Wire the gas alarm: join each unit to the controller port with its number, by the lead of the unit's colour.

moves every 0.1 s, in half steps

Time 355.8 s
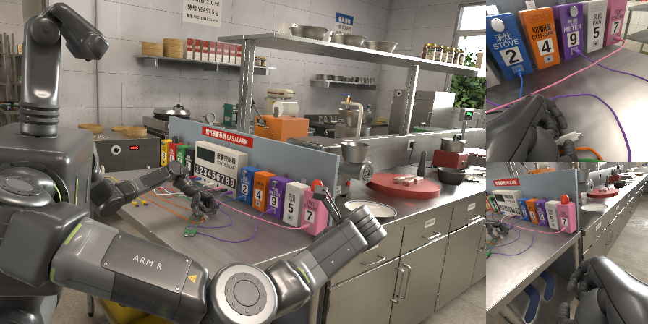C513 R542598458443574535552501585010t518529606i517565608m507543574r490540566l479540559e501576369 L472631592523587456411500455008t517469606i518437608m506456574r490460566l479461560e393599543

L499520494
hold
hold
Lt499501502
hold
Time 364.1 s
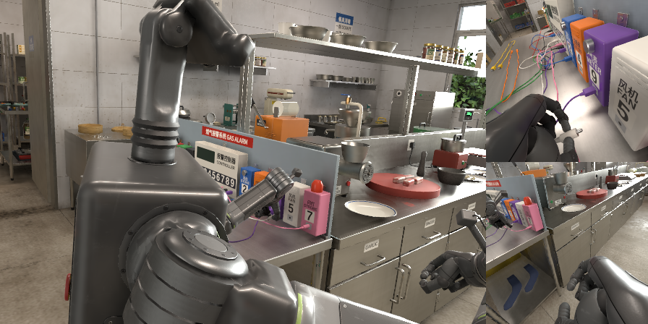C513 R599598433440574529544501590010t518529606i517565608m507543574r490540566l479540559e566576340 L531618566529592525565500424001t518466607i521444609m506455563r490457556l478458551e474606495

L477490477483480519500t503488494i501512492
L475490476483480519500t503486492i503513491
L479492481487482517500t503484491i503515490
L485494486491488511500t502488494i501512492m500500499r499499500l501500499
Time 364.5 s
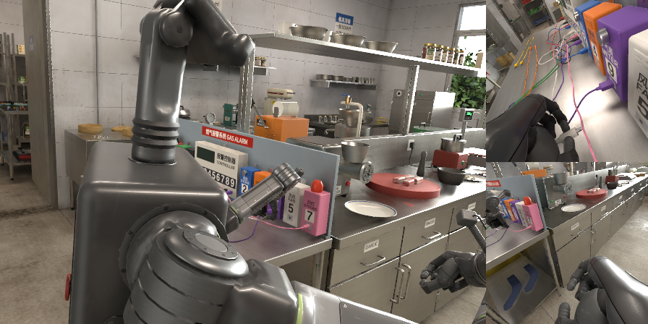C513 R599598433440574529544501590010t518529606i517565608m507543574r490540566l479540559e566576340 L526617562513598517575501434001t519465606i519444609m506455563r490457556l478458551e479602496

L492496491495494506500
Lt502486493i503513491l501500500
Lt502484491i503515490
Lt502482490i504517488m500500501
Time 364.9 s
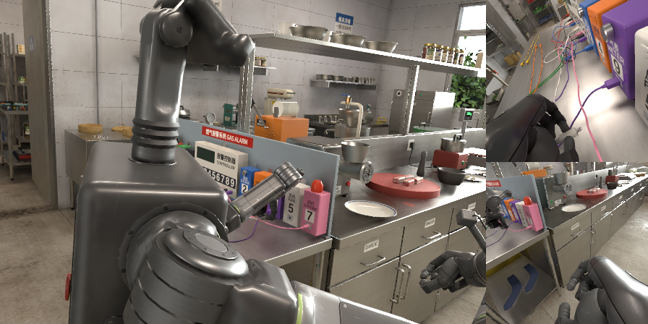C513 R599598433440574529544501590010t518529606i517565608m507543574r490540566l479540559e566576340 L525617561510598515577502436001t519465607i518444609m506455562r489456556l478458550e480602497

Lt503481488i504518486
Lt503480488i504519486
Lt503482489i504518487
Lt503480488i505519486 B499504496
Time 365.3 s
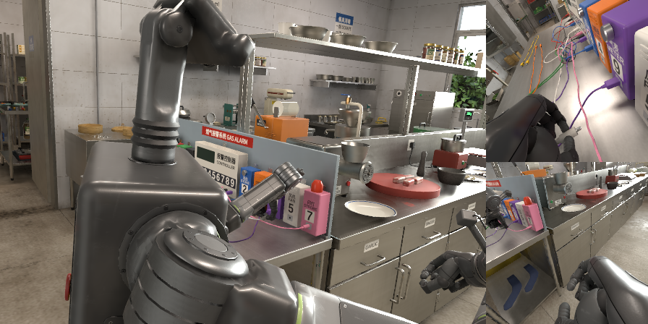C513 R599598433440574529544501590010t518529606i517565608m507543574r490540566l479540559e566576340 L525617561510598515577502436000t519465607i518444609m506455563r489456556l478458551e480601497

B495515485
B490527472
B488533466
B490526473
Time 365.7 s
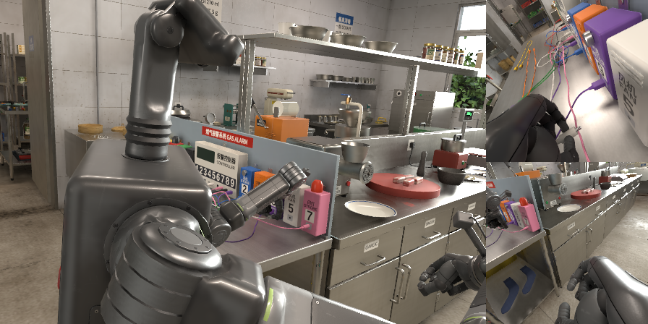C513 R596598431442574533550501586010t518529606i517565608m507543574r490540566l479540559e557576340 L531616564511598514572502431000t520465607i518444609m506455563r489456556l478458551e481602503

Lt501484490i503516489m500500499 B495513488
Lt501489494i503512493r500500499l500500499
Lt500491495i502510494
hold
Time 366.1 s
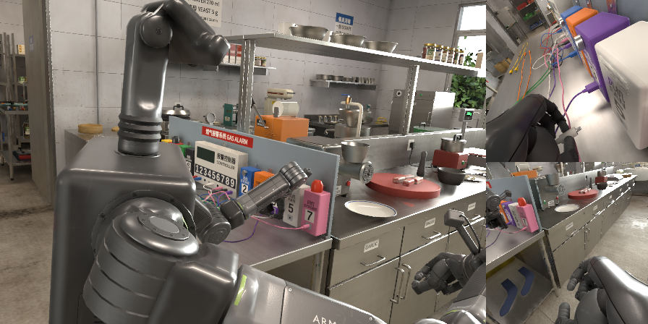C513 R595598431443574534552501585010t518529606i517565608m507543574r490540566l479540559e554576341 L532617566511598514571502429001t519465607i518444609m506455562r490456555l478458550e482602505

Lt501489494i503512493l500500501
Lt501491495i502510493
Lr500500501
Li502510494m500500501
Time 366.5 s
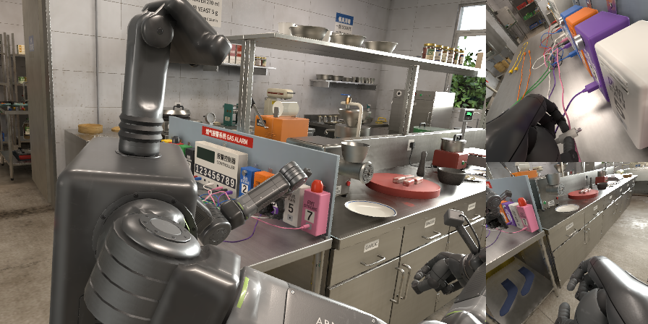C513 R594598432443575534552501585010t518529606i517565608m507543574r490540566l479540559e554576341 L532617566512598514571502429001t519465606i518444609m506455562r490456555l477458551e481602505

Lt501490495l501500500
hold
hold
hold
hold
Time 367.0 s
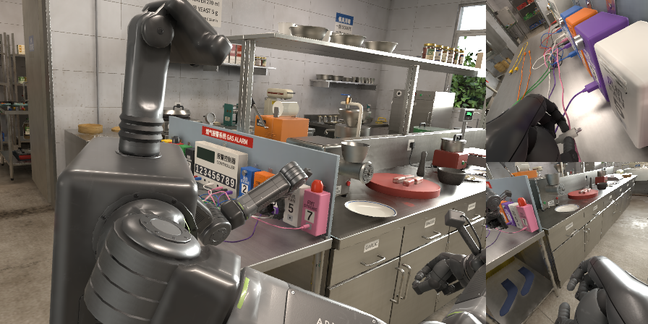C513 R595598431443574534552501585010t518529606i517565608m507543574r490540566l479540559e554576341 L532617565511598514571502429001t519465606i518444609m506455563r490457556l478458551e481602505

hold
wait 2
L505502504501504498500
L511510509504508495500
L521520516505514491500
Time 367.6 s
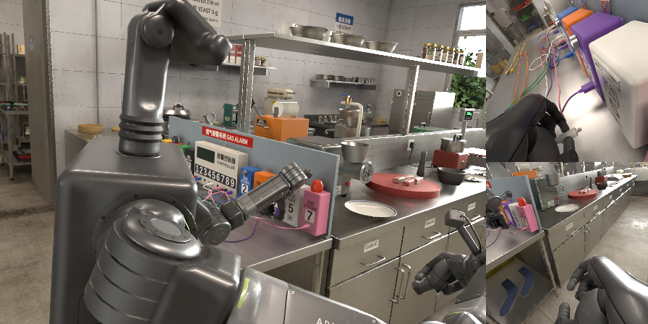C513 R595598431443574534552501585010t518529606i517565608m507543574r490540566l479540559e554576341 L533618566513598515569502428001t519465606i518444609m506455563r490457556l478458551e481602505

L528522519506516489500
L529516522503514492500
L525508520t501488494i503512492
L516502512t501490495i502510493
